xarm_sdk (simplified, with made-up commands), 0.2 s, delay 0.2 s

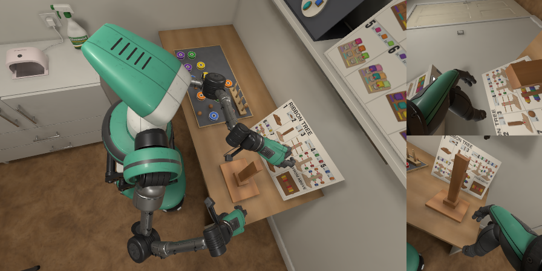R 323 -384 978, -1 20 -98, 99 14 2, 71, tips 15 3 125, 24 89 126, 6 90 126, -10 40 66, -21 39 60. L 531 -211 1142, 80 28 -53, -42 90 -15, 71, tips 15 -3 125, 23 -89 126, 6 -89 126, -10 -40 67, -21 -39 60. Base. Camera 118 -399 1783, 18 40 -90, 98 -16 13
right.set_servo_cartesian([323.1, -384.2, 978.3, 178.8, -11.7, 98.1])
right.set_gripper_position(631)
right.move_thumb(15.3, 2.8, 124.6)
right.move_index(23.7, 88.6, 125.5)
right.move_middle(6.0, 89.5, 125.6)
right.move_ring(-10.1, 40.3, 66.0)
right.move_little(-21.3, 39.2, 59.8)
left.set_servo_cartesian([531.3, -210.9, 1141.9, -164.3, 56.7, -141.9])
left.set_gripper_position(631)
left.move_thumb(15.1, -2.6, 124.7)
left.move_index(23.3, -88.6, 125.5)
left.move_middle(6.2, -89.2, 125.6)
left.move_ring(-9.8, -40.1, 66.6)
left.move_little(-21.3, -39.1, 60.2)
base.move(0.0, 0.0, 0.0)

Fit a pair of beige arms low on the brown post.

right.set_servo_cartesian([314.1, -372.2, 979.4, 179.0, -11.2, 99.4])
right.set_gripper_position(528)
right.move_thumb(15.3, 8.8, 124.5)
right.move_index(23.7, 83.3, 125.5)
right.move_middle(6.0, 82.9, 125.6)
right.move_ring(-10.2, 40.7, 65.9)
right.move_little(-20.5, 39.2, 59.3)
left.set_servo_cartesian([550.2, -207.5, 1087.7, -167.4, 41.5, -138.4])
left.set_gripper_position(512)
left.move_thumb(15.1, -10.3, 124.7)
left.move_index(23.3, -82.1, 125.5)
left.move_middle(6.2, -81.2, 125.6)
left.move_ring(-9.8, -40.2, 66.9)
left.move_little(-21.0, -38.9, 60.4)
base.move(0.1, 0.0, 0.0)
